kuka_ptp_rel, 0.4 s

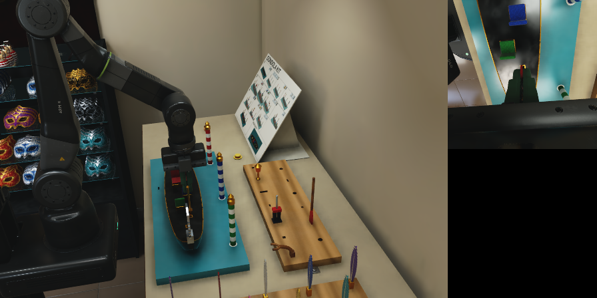R joints -4 16 111 0 53 -86, 391 -44 146, 1 0 -100, 100 -1 1, 2. Torso joints 477. Base. Camera 353 -1007 805, 13 86 -50, 98 -18 -5

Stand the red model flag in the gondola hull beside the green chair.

PTP_REL {A1 0.01, A2 0.61, A3 0.38, A4 -0.38, A5 -0.79, A6 0.22}
GRIP(0.0)
